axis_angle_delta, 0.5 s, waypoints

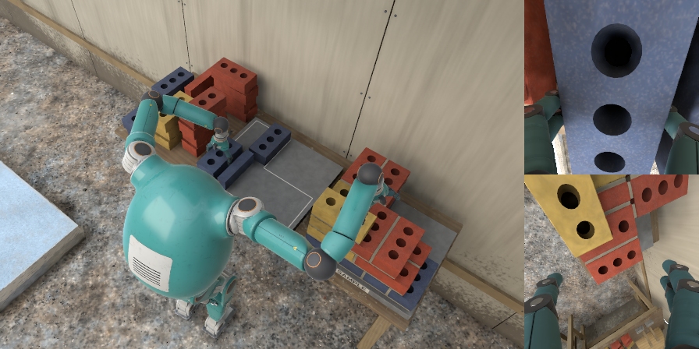R 309 -595 466, 26 -26 -93, 85 -39 35, 126, tips 0 -75 146, 12 74 147, -12 74 147. L 456 163 85, 1 8 -100, -12 -99 -8, 96, tips 0 60 146, 12 -53 147, -12 -53 147. Base. Camera -587 -616 1704, 53 28 -80, 51 -86 4

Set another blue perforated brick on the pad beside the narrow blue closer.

right position: -0.1 0.0 0.0; rotation: 0.21 -0.97 -0.07 0.1
left position: -0.1 -0.1 0.0; rotation: -0.70 -0.72 -0.03 0.2; gripper: 8.2; thumb: 0.0 -3.9 -0.3; index: 0.0 3.2 -0.3; middle: 0.0 3.2 -0.3
base: 0.0 0.0 0.0
